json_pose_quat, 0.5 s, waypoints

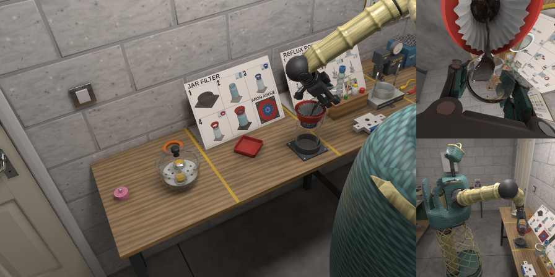R 573 -504 256, -16 -66 -73, 78 -54 31, 61. Base. Camera -19 521 1043, 61 -45 -65, -66 -75 -10
{"arm": {"position": [0.573, -0.504, 0.256], "rotation": [0.286, 0.849, 0.384, -0.225], "gripper": 0.061}, "base": [0.000, 0.000, 0.000]}

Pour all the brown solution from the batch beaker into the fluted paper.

{"arm": {"position": [0.578, -0.496, 0.258], "rotation": [0.320, 0.821, 0.381, -0.280], "gripper": 0.046}}
